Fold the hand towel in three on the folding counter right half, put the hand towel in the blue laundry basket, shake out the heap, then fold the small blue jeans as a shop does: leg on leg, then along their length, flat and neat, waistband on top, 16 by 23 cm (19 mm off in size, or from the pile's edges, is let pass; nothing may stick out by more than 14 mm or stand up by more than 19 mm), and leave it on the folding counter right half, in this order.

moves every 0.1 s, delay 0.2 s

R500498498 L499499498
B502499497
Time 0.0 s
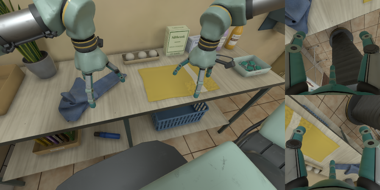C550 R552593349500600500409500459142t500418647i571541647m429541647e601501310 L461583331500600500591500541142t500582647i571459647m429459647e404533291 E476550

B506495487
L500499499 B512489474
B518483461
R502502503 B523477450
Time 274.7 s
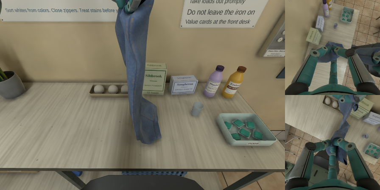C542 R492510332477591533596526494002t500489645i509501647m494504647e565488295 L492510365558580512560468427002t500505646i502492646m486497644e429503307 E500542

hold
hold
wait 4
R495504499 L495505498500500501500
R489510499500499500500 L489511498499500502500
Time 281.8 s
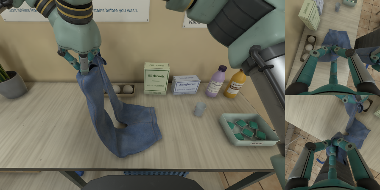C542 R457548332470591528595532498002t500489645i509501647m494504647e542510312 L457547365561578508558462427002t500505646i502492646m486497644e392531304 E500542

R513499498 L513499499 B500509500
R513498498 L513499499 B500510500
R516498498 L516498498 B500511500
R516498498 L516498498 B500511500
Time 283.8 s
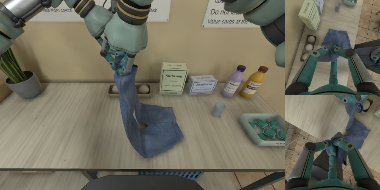C542 R484548332470591528595532498002t500489645i509501647m494504647e569511312 L484548365561579508558462428002t500505646i502492646m486498644e406531312 E500542

R525499498e521508499 L525498498 B500518500
R525499499 L525499499 B500518499
R524499499 L524499499 B500518499
R525498498 L524499498 B500518500
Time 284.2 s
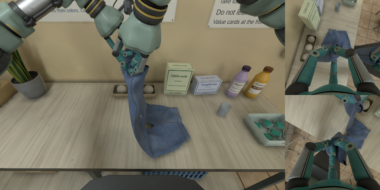C542 R491548332470591528595532498002t500489645i509501647m494504647e576512311 L491548365561578508558462428002t500505646i502492646m486497644e410530314 E500542

R524498498 L524498498 B500518500
R524498498 L524498498 B500519500
R524498498 L524498498 B500519500
R524499498 L524499498 B500518500
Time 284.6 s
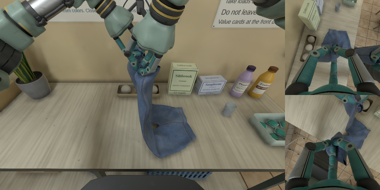C542 R499548332470591528595532498002t500489645i509501647m494504647e583514309 L499548365561579508558462427002t500505646i502492646m486498644e416530316 E500542

R523499499 L524499498 B500518500
R524499499 L524499498 B500518500
R524499499 L524498498 B500518500
R523499498 L522498498 B500517500
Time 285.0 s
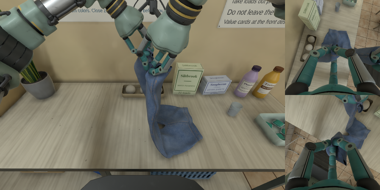C542 R506548332470591528595532498002t500489645i509501647m494504647e590515307 L507548365561579508558462427002t500504646i501492646m485498644e421529318 E500542

R523498498 L522498498 B500517500
R522498498 L522499498 B500517500
R522498498 L522499498 B500517500
R521499498 L521499498 B500517500
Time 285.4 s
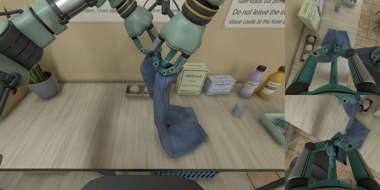C542 R514548332470591528595532498002t500489645i509501647m494504647e596516304 L514548365561579508558462428002t500504646i501492645m485498644e427528319 E500542

R520499498 L520498498 B500516500
R520499499 L519498498 B500516500
R519499499 L520498498 B500515500
R519499499 L519499498 B500515499
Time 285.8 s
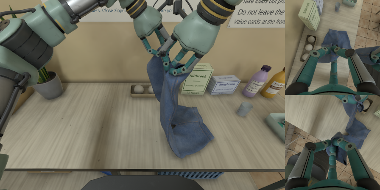C542 R521548332470591528595532498002t500489645i509501647m494504647e602518301 L521548365561578508558462428002t500504646i501492645m485498644e433528320 E500542

R518498498 L518499498 B500514500
R518498498 L517499498 B500514500
R516498498 L516498498 B500513500
R515499498 L516498498 B500513500
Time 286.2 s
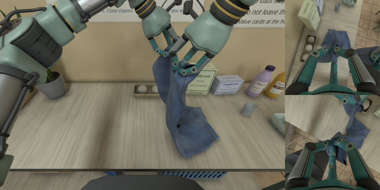C542 R527548332470591528595532498002t500489645i509501647m494504647e607519298 L527548365561579508558462428002t500504646i501492645m485498644e438527321 E500542

R515499498 L515498498 B500512500
R514498499 L514499498 B501511500
R513498499 L513499498 B501511500
R513498499 L513499499 B500510500
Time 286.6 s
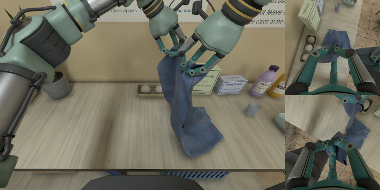C542 R532548332470591528595532498002t500489645i509501647m494504647e611520295 L532548365561579508558462427002t500504646i501492645m485498644e443527321 E500542

R511499499 L511499499 B500510500
R510498497 L510498497 B500509500
R510498498 L509498497 B500508500
R509498499 L508498498 B500507500
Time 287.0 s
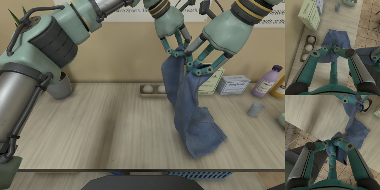C542 R536548332470591528595532497002t500489645i509501647m494504647e614521292 L537548365561579508558462428002t500504646i501492645m485498644e447526320 E500542

R509498499 L509498498 B500507500
R507499499 L507499498 B500506499
R505499498 L505499498 B500505500
R504499498 L504498498 B500505500
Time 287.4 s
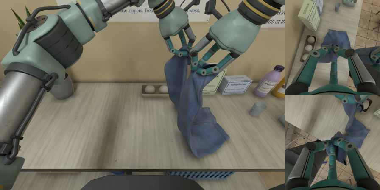C542 R540548332470591528595532498002t500489645i509501647m494504647e616522291 L540548365561579508558462428002t500504646i501492645m485498644e451526320 E500542

R504498498 L504498498 B500504500
R503498498 L503498498 B500503500
hold
R502499499 B500501500
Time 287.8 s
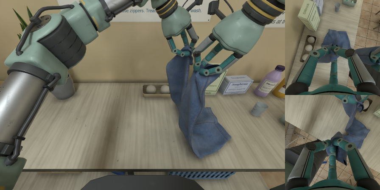C542 R541548332470591528595532498002t500489645i509501647m494504647e617522289 L542548365561578508558462428002t500504646i501492645m485498644e453526320 E500542

L500499498
hold
hold
hold
